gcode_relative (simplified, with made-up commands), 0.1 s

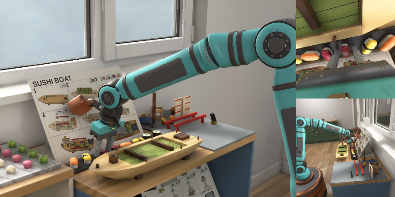R 749 261 29, 27 3 -96, -13 99 0, 41. Camera -448 1062 596, 74 -62 -25, -64 -77 2

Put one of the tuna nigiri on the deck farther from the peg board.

G4 P0
